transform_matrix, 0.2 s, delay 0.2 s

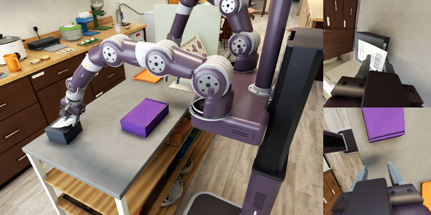R 414 -197 161, 0 18 -98, 100 2 0, 60. L 690 279 104, 42 8 -90, -88 -18 -43, 37. Base. Camera -118 748 673, 46 -71 -53, -86 -51 -5
right matrix: -0.017 1.000 -0.004 0.414 0.983 0.018 0.181 -0.197 0.182 -0.001 -0.983 0.161; gripper: 0.060
left matrix: 0.200 -0.883 0.425 0.690 -0.980 -0.182 0.084 0.279 0.003 -0.433 -0.901 0.104; gripper: 0.037
base: 0.000 0.000 0.000

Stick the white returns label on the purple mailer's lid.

right matrix: -0.017 1.000 -0.005 0.415 0.985 0.018 0.174 -0.197 0.174 -0.002 -0.985 0.161
left matrix: 0.199 -0.884 0.423 0.684 -0.980 -0.181 0.083 0.278 0.004 -0.431 -0.902 0.105; gripper: 0.019
